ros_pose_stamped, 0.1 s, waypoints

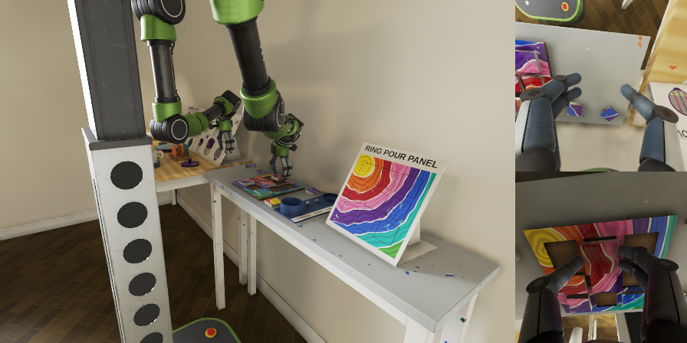R 529 168 44, 0 -2 -100, -1 -100 2, 47, tips 0 -32 145, 12 32 147, -12 32 147. L 393 421 130, 0 -1 -100, 1 100 -1, 56, tips 0 37 145, 12 -36 146, -12 -36 146. Base. Camera -198 -737 420, 53 79 -30, 83 -56 0
right_pose: {position: {x: 0.5295, y: 0.1679, z: 0.0436}, orientation: {x: 1.000, y: -0.005, z: -0.001, w: 0.008}}
right_gripper: {position: 0.0474}
right_thumb: {thumb_x: 0.0000, thumb_y: -0.0323, thumb_z: 0.1451}
right_index: {index_x: 0.0115, index_y: 0.0321, index_z: 0.1466}
right_middle: {middle_x: -0.0115, middle_y: 0.0321, middle_z: 0.1466}
left_pose: {position: {x: 0.3928, y: 0.4207, z: 0.1299}, orientation: {x: -0.006, y: -1.000, z: 0.003, w: 0.001}}
left_gripper: {position: 0.0559}
left_thumb: {thumb_x: 0.0000, thumb_y: 0.0370, thumb_z: 0.1455}
left_index: {index_x: 0.0115, index_y: -0.0360, index_z: 0.1464}
left_middle: {middle_x: -0.0115, middle_y: -0.0359, middle_z: 0.1463}
base: {forward: 0.0000, left: 0.0000, turn_left: 0.000}

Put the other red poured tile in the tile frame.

right_pose: {position: {x: 0.5290, y: 0.1673, z: 0.0387}, orientation: {x: 1.000, y: -0.005, z: -0.002, w: 0.008}}
right_gripper: {position: 0.0331}
right_thumb: {thumb_x: 0.0000, thumb_y: -0.0225, thumb_z: 0.1431}
right_index: {index_x: 0.0115, index_y: 0.0243, index_z: 0.1447}
right_middle: {middle_x: -0.0115, middle_y: 0.0247, middle_z: 0.1447}
left_pose: {position: {x: 0.3929, y: 0.4202, z: 0.1301}, orientation: {x: -0.010, y: -1.000, z: 0.008, w: 0.000}}
left_gripper: {position: 0.0558}
left_thumb: {thumb_x: 0.0000, thumb_y: 0.0366, thumb_z: 0.1446}
left_index: {index_x: 0.0115, index_y: -0.0363, index_z: 0.1464}
left_middle: {middle_x: -0.0115, middle_y: -0.0362, middle_z: 0.1463}
base: {forward: -0.0002, left: 0.0005, turn_left: 0.000}
